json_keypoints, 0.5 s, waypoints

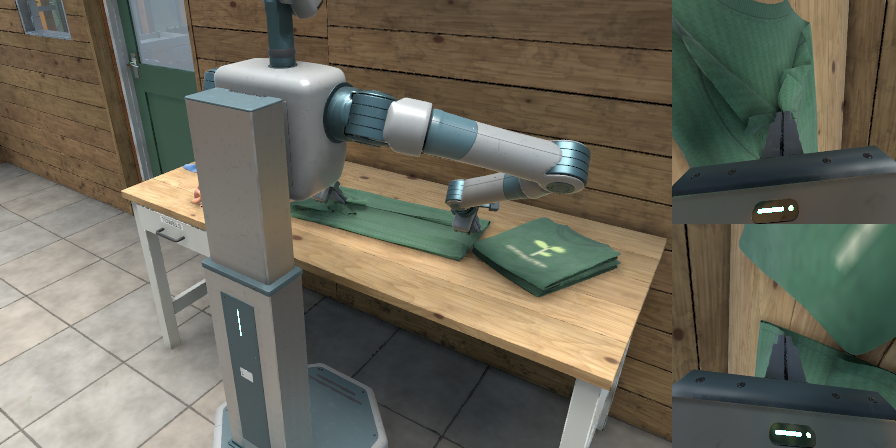R 547 -321 834, 69 5 -72, -72 -5 -69, 2. L 472 149 841, 69 5 -72, 72 5 69, 2. Base. Camera -888 -863 1648, 70 54 -47, 59 -80 -3
{"right": {"points": [464.6, -326.4, 921.0, 555.0, -320.0, 841.7, 539.3, -321.2, 826.7]}, "left": {"points": [389.6, 142.9, 927.6, 480.3, 149.7, 848.6, 464.1, 148.5, 833.1]}, "base": [0.0, 0.0, 0.000]}

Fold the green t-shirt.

{"right": {"points": [456.4, -327.2, 913.3, 546.9, -320.8, 834.1, 532.6, -321.8, 820.2]}, "left": {"points": [386.1, 142.5, 923.5, 476.3, 149.4, 844.1, 462.0, 148.3, 830.2]}, "base": [0.1, 0.0, 0.000]}
